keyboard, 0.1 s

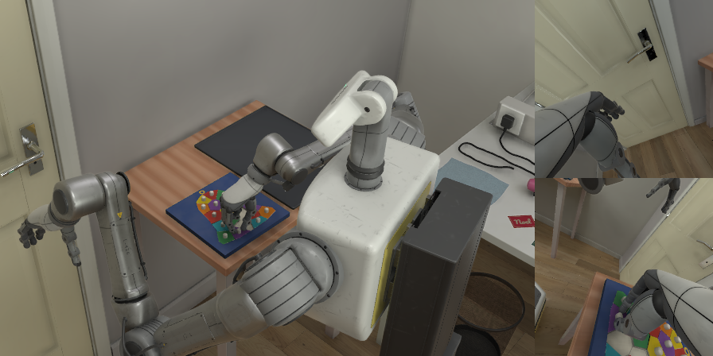R -36 1310 1400, 0 100 -1, -89 0 -45, 3, tips 16 36 134, 17 63 136, 7 47 77, -11 43 68. L -417 1117 1118, 0 100 0, 86 0 -51, 104, tips 9 10 133, 25 -112 135, 6 -113 135, -11 -113 131. Base. Camera 1341, 2 63 78, 100 -3 0

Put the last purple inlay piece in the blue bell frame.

R> r1 z2 thumb 0 -1 0 index 0 1 0
